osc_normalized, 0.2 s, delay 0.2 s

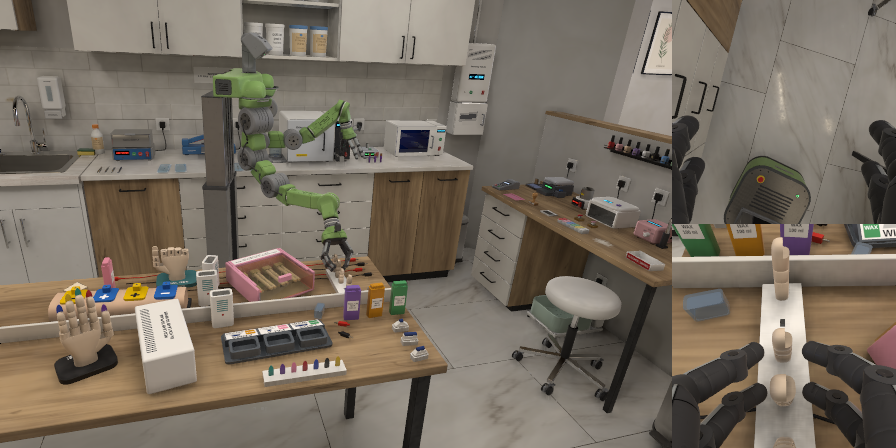R 432 -666 69, 16 -68 -72, -97 -23 0, 29, tips 19 -22 147, 18 22 147, -18 23 146, -18 -22 147. L 542 283 261, 27 2 -96, 45 -89 10, 126, tips 18 74 147, 18 -74 147, -18 -74 147, -18 74 147. Base. Camera 320 -2137 836, 6 92 -38, 100 -4 5

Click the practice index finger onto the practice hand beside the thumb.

[0.000, 0.000, 0.000, 0.000, 0.000, 0.000, 0.75, 0.000, 0.017, 0.000, 0.000, -0.017, 0.000, 0.000, -0.026, 0.000, 0.000, 0.015, 0.000, 0.000, 0.000, 0.000, 0.000, 0.000, 0.000, -1.00, 0.000, 0.000, 0.000, 0.000, 0.000, 0.000, 0.000, 0.000, 0.000, 0.000, 0.000, 0.000, 0.000, 0.000, 0.000]
